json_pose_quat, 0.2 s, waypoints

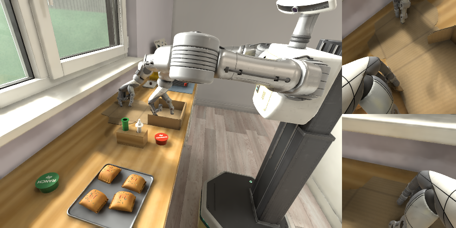R 803 4 23, -13 49 -86, 98 -3 -17, 22, tips 14 24 134, 16 77 135, 7 47 80, -11 44 71. L 555 110 65, -42 -3 -91, -90 -7 42, 42, tips 12 -11 134, 16 -90 135, 6 -47 80, -10 -43 72. Base. Camera 400 825 468, 15 -86 -48, -98 -21 7
{"right": {"position": [0.803, 0.004, 0.023], "rotation": [0.233, -0.707, -0.656, -0.121], "gripper": 0.022, "thumb": [0.014, 0.024, 0.134], "index": [0.016, 0.077, 0.135], "middle": [0.007, 0.047, 0.080], "ring": [-0.011, 0.044, 0.071]}, "left": {"position": [0.555, 0.110, 0.065], "rotation": [0.157, 0.718, -0.662, -0.147], "gripper": 0.042, "thumb": [0.012, -0.011, 0.134], "index": [0.016, -0.090, 0.135], "middle": [0.006, -0.047, 0.080], "ring": [-0.010, -0.043, 0.072]}, "base": [0.000, 0.000, 0.000]}

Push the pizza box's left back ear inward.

{"right": {"position": [0.803, 0.003, 0.019], "rotation": [0.234, -0.708, -0.656, -0.118], "gripper": 0.026, "thumb": [0.015, 0.024, 0.134], "index": [0.014, 0.084, 0.136], "middle": [0.006, 0.047, 0.080], "ring": [-0.011, 0.044, 0.072]}, "left": {"position": [0.573, 0.094, 0.064], "gripper": 0.041, "index": [0.016, -0.089, 0.135], "middle": [0.006, -0.047, 0.081]}}
